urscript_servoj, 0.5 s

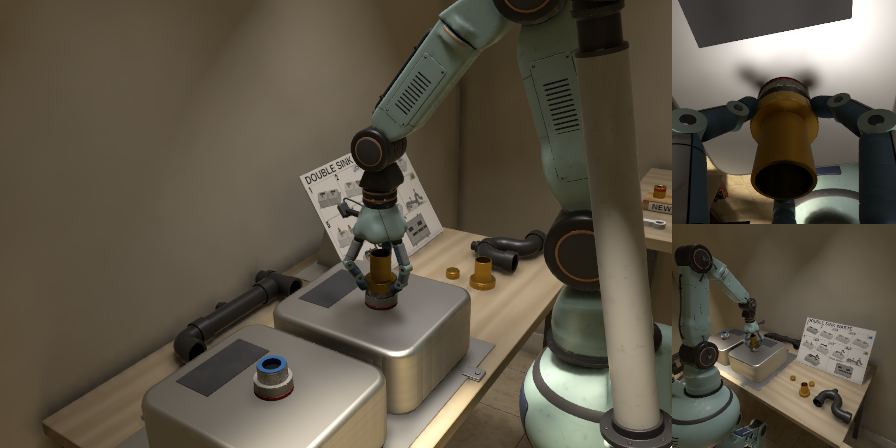R joints 6 -1 132 2 37 135, 307 -33 171, 1 0 -100, -79 -61 -1, 49, tips 0 -32 146, 29 17 146, -27 16 145. Torso joints 170. Base. Camera -51 947 725, 38 -84 -39, -92 -39 -5
servoj([0.1072, -0.0136, 2.3086, 0.0423, 0.6483, 2.3510])
rq_move(167)
set_thumb([0.000, -0.032, 0.146])
set_index([0.029, 0.017, 0.146])
set_middle([-0.027, 0.016, 0.145])
set_torso([0.170])
set_base([0.000, 0.000, 0.0000])

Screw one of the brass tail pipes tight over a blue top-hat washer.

servoj([0.1060, -0.0160, 2.3136, 0.0375, 0.6442, 2.5450])
rq_move(155)
set_thumb([0.000, -0.037, 0.146])
set_index([0.033, 0.019, 0.146])
set_middle([-0.031, 0.019, 0.146])
set_base([0.000, 0.000, 0.0002])
